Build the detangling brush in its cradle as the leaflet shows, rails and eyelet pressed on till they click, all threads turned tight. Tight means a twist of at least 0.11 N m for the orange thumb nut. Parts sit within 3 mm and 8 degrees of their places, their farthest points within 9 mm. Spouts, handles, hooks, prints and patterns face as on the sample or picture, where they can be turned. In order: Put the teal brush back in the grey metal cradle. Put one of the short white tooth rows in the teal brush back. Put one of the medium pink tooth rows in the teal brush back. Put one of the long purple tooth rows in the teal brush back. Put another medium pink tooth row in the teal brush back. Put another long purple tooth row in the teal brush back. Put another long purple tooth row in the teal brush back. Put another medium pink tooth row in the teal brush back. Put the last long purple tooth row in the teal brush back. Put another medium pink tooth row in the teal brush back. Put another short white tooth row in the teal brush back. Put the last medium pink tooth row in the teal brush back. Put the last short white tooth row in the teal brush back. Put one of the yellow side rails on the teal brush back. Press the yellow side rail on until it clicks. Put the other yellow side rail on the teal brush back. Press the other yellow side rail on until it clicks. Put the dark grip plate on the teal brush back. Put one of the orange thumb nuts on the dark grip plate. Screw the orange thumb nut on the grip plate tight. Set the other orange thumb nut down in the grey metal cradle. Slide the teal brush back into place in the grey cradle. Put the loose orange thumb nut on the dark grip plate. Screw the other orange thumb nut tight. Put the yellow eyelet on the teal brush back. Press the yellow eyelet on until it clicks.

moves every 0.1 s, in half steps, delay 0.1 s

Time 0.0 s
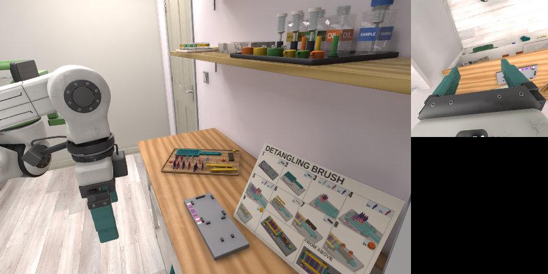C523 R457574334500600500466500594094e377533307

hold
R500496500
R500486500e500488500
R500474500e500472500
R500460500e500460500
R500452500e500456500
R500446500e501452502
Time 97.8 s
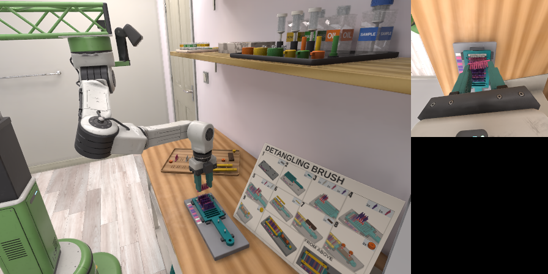C523 R498634439500600500586500551039e429556392

R524500422500520500500
R516504443500514500500
R512512463500510500500
R505526482
R502536493
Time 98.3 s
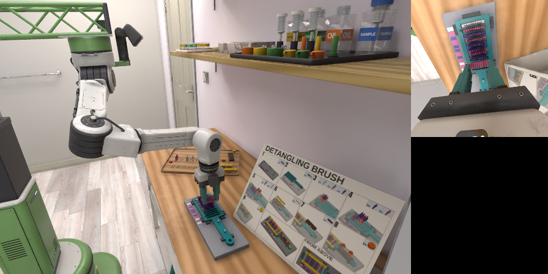C523 R503636423500600501592500539039e426555391

R500532500
R501522502
R500510500
hold
hold
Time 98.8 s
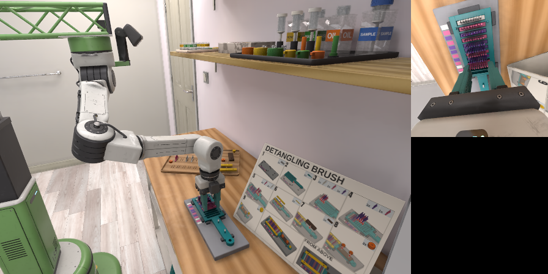C523 R503642423500600500592500539039e426559392

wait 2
R500502500498502501500
R500506500
R500512500
R500516500e501504502
R501514502e501504502
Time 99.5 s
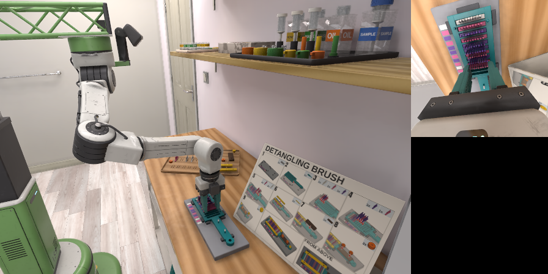C523 R503643422499600500592501538039e427559392

R500510500e502502501
hold
hold
R500500500500500500510
R500500500500500500508
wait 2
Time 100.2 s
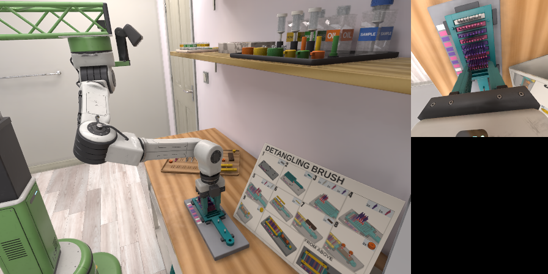C523 R503645423500600500592500538039e427560392

hold
hold
R500498500
R498484501
R499468502
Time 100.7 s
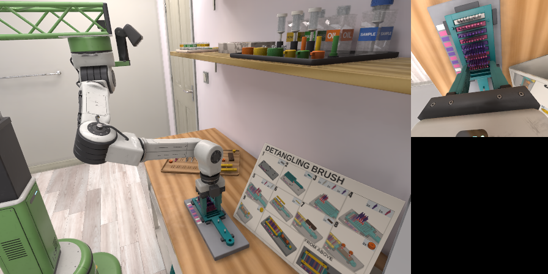C523 R503644423500600500592500538047e427559392

R497458518500496500500
R493456538500490500500
R488470571500482500500e515486500
R481488596500476500504e528496508
R479500611500470500500
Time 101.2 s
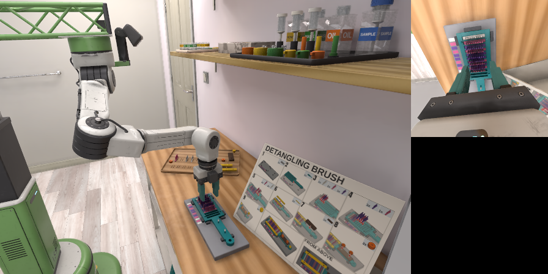C523 R500636436500600500587500549047e430556392

R478500615500470500500
R477500618500470500500
R477500618500470500500e555514531
R476500616500470500500e563512537
R477500618501470502500e565516543
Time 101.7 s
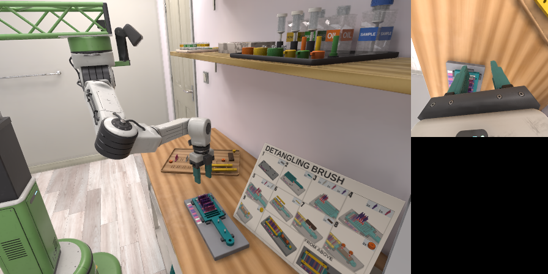C523 R494636466500600499571500571051e443560400

R479500617502470501500e568520553
R479498617502470499500e570518560
R478500615500468500500e570520567
R477500618500468500500e571520577
R479500617500470500500e569518584
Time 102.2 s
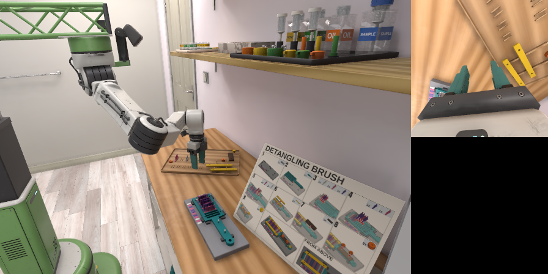C523 R488636497500600499548501588051e461565416

R479498617502470499500e564514589
R478500615500470500500e560514595
R477500611500472500500e554512597
R480506600500474500500e542512590
R484514584502478499500e530512579
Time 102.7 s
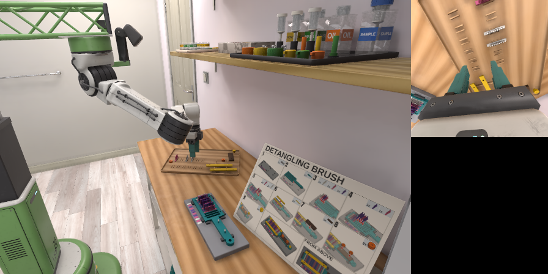C523 R483637526500600499524501597051e476568441

R489528562502484499500
R493536540502490499500
R496534520500494500500
R498524507
R500512500
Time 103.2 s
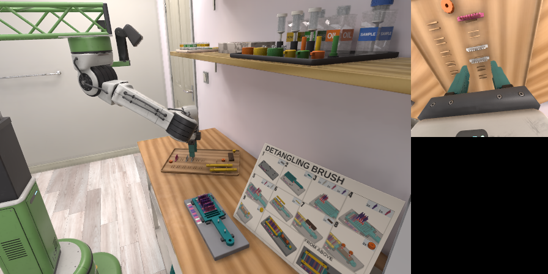C523 R481644536500600499515501599051e478573451

hold
hold
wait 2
R500508500
R500516500
R498520501
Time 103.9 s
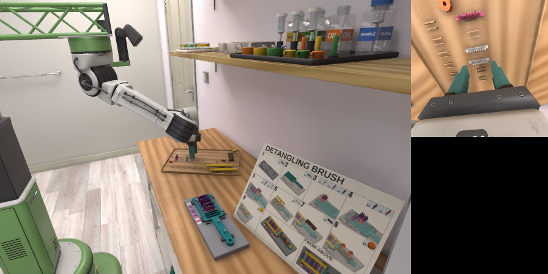C523 R481647536500600500515500599051e477574451

R498518501
R500512500
hold
hold
R500500500502500501485
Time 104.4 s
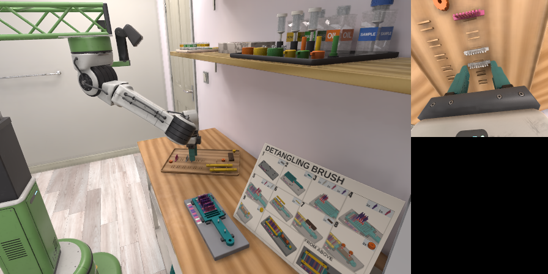C523 R481649536500600500515500599051e477575451

hold
R500498500500500500500
R498498501
hold
hold
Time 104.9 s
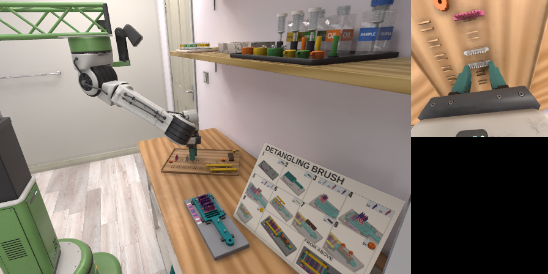C523 R481649536500600500515500599039e477575451

R500500500500500500494
hold
R500498500
R500484500
R501468496500502500500e508480493
R503446482500504500500e509470481
R507434467500508500500e503466461
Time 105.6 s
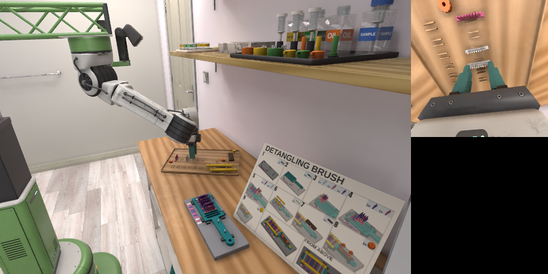C523 R481643534500600500516500599039e478572449

R512440436500516500500e489470434
R519456409500524500500e474474412
R522476393500528500500e457480400
R520492387499528502500e448484403
R520500385498528501500e441486407
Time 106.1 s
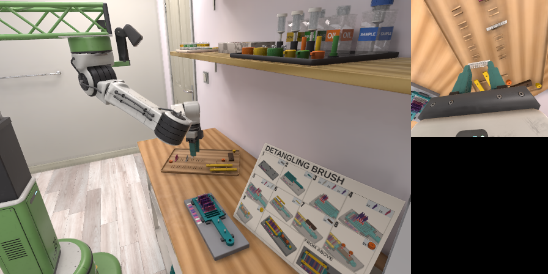C523 R486633512500600500536499593039e470566427

R522500385500530500500e437484415
R522500387500530500500
R522500385498528501500
R522500385498528501500
R522500387500530500500e432480441
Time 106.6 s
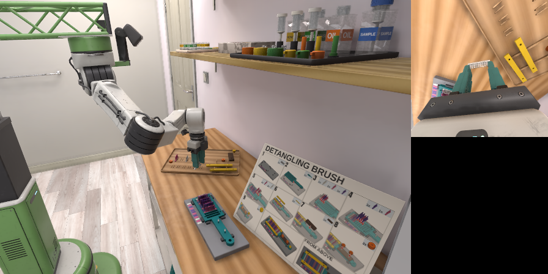C523 R491633485500600500557500582039e456563410

R522500387500530500500e434478447
R522498385500528500500e436480454
R522498387500528500500e438482460
R522498387498528499500e444482467
R522500387498528499500e450484473
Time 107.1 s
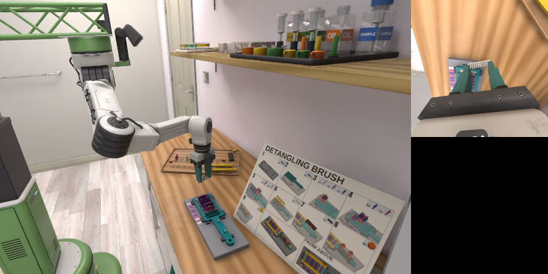C523 R498633452500600500578500563039e435557395

R522500387500530500500e456486478
R522500391500528500500e464490484
R520500400500526500500e471492488
R516504420500520500500e481496493
R511510440500514500500e489502497
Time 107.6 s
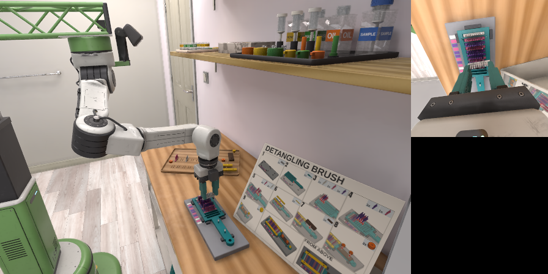C523 R503634427500600500590500544039e428555391

R506526465498508501500e496510501
R503536482
R502532493499502498500
R502522499
R498512501
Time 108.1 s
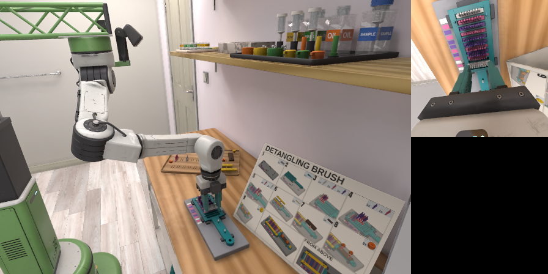C523 R504641420500600500592499539039e426558391

hold
hold
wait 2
R501502502
R501506502501500502500
R500512500
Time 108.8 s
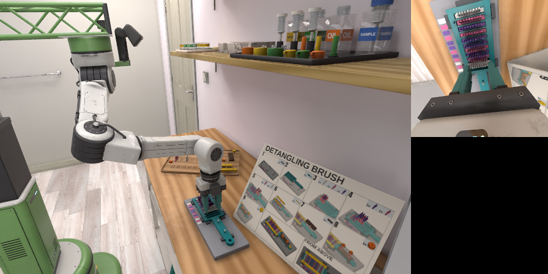C523 R504642420500600500592500539039e426559392

R500516500
R500514500
R500510500
hold
hold
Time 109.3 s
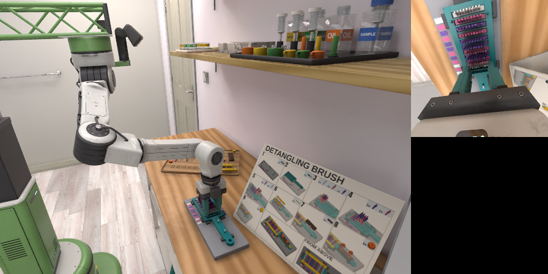C523 R504645420500600500592500539039e427561393

R500502500500500500510
R500502500500500500508
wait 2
R500496500
R500484500
R499470502
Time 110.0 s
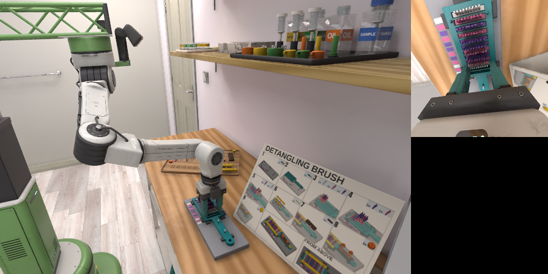C523 R504645420500600500592500539047e427561393

R494460514500496500500e500474492
R488456531500492500500
R481468556500486500500
R472488580500482500504
R469498597500478500500e517508507
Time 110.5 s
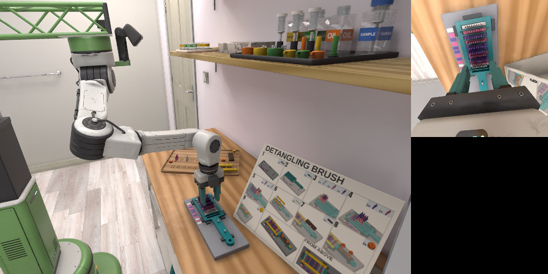C523 R501636429500600500589500545047e427557391

R467500606500476500500e529508512
R470500607500476500500e537512518
R470500607500476500500e540516521
R471500607500476500500
R470500607501474502500
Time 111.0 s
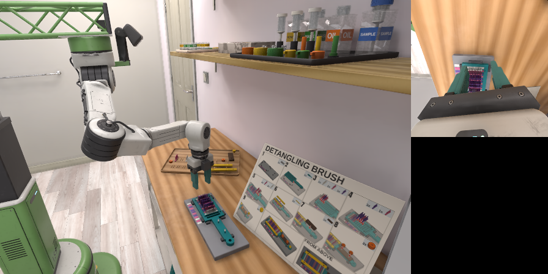C523 R493636456500600500578500563051e436560396

R471500607501474502500
R470500607500476500500e561520542
R470500607502476499500e562520548
R467498606502476499500e562520554
R467498606500476500500
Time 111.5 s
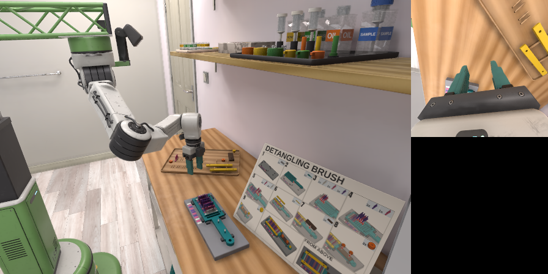C523 R485636484500600500561500579051e451566408

R465500607500476500500
R463500605500476500500
R460500602500474500500e558524581
R455500601500474500500e554520584
R453500600502476499500e548520590
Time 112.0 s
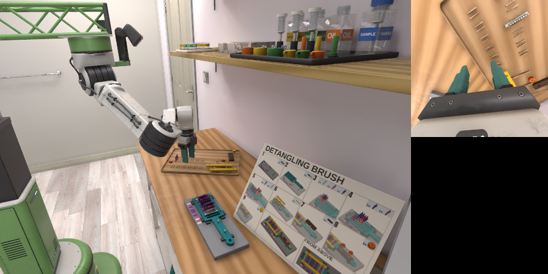C523 R475636511500600499542501591051e467573429

R450498597502476499500e540522592
R448500591500478500500e534522592
R454506576500480500500e525520582
R460516560500484500500e514518567
R471528542501488502500
